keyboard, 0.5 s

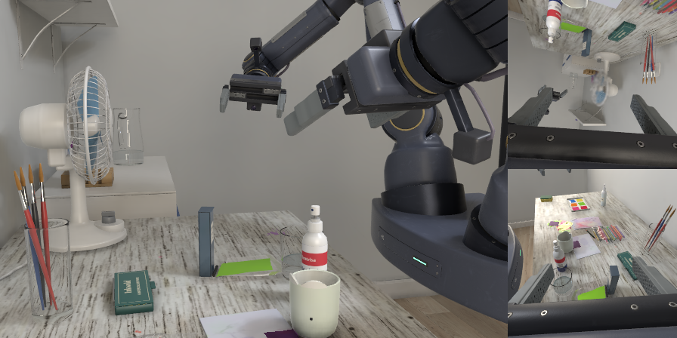R -6 49 1095, -9 40 -91, -99 -9 6, 106. L 93 38 581, -45 44 78, -86 2 -51, 106. Camera 357, 0 16 99, 100 0 0

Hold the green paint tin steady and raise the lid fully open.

R> a65 f59 s47 i10 q3 j1 x7 L> a56 f55 w66 k14 e3 j9 x5
